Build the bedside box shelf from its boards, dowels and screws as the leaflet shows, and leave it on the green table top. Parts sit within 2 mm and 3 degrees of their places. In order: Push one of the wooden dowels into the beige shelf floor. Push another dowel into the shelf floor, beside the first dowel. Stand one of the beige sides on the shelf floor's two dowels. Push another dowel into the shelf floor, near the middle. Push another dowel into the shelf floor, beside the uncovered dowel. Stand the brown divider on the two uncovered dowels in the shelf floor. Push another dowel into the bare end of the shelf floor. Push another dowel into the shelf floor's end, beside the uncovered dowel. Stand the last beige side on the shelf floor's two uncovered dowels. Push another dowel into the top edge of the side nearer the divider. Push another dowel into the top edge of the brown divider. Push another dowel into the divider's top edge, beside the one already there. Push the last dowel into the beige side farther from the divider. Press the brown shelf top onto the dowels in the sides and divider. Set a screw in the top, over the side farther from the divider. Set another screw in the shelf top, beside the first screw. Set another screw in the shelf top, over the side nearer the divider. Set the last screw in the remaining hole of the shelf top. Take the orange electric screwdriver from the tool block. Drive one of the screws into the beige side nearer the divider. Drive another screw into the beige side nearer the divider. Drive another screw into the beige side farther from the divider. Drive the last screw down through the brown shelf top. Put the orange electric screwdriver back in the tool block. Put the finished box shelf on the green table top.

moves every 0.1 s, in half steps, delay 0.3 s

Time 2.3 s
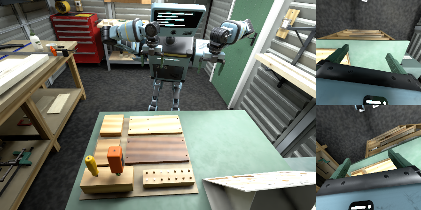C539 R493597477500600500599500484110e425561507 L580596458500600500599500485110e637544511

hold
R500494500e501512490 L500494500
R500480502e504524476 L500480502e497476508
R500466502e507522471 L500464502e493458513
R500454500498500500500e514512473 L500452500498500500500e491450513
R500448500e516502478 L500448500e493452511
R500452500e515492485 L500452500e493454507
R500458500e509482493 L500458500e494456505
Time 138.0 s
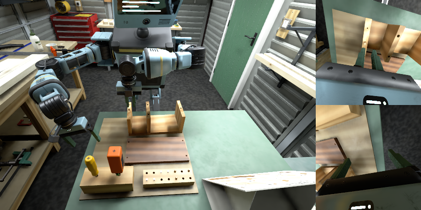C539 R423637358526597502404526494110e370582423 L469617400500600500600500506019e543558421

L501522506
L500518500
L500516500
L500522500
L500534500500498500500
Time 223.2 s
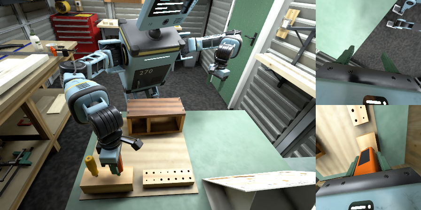C539 R465623324500600499502499400048e419567386 L589614448500600500450500586080e626559515

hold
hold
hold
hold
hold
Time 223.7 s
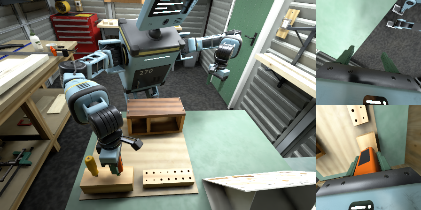C539 R465623324500600499502499400048e419567386 L589614448500600500450500586080e626559515

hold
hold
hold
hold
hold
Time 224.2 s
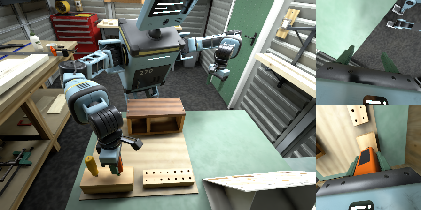C539 R465623324500600499502499400048e419567386 L589614448500600500450500586080e626559515

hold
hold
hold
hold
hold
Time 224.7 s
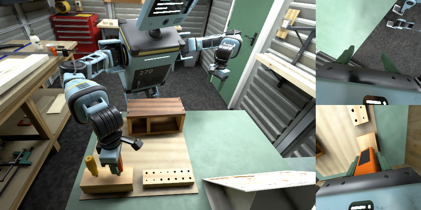C539 R465623324500600499502499400048e419567386 L589614448500600500450500586080e626559515

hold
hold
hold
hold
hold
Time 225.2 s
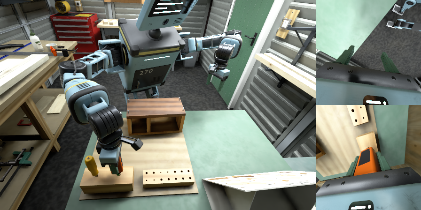C539 R465623324500600499502499400047e419567386 L589614448500600500450500586080e626559515

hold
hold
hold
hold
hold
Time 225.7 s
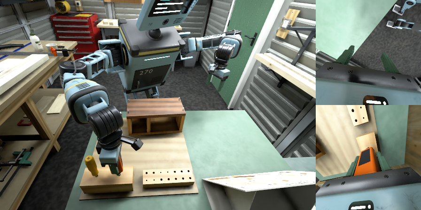C539 R465623324500600499502499400047e419567386 L589614448500600500450500586080e626559515

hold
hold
R498504500502500500490
hold
hold
